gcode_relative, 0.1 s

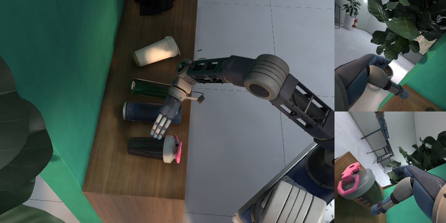R 658 227 766, -3 55 -83, -46 73 50, 81, tips 13 -18 100, 18 98 99, 3 99 100, -10 99 97. L 314 477 860, 99 -10 -14, -10 -100 1, 81, tips 13 10 103, 18 -89 104, 3 -89 105, -11 -90 102. Camera 174 586 1845, 42 -33 -85, -64 -77 -2

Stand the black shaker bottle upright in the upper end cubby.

T1 G91 G1 X-1.1 Y0.5 Z-5.1 A-1.2 B-1.3 C1.3 S80.6
T1 M100 (thumb) 0.0 -11.7 -4.0
T1 M100 (index) 0.0 4.6 -1.6
T1 M100 (middle) 0.0 1.8 0.5
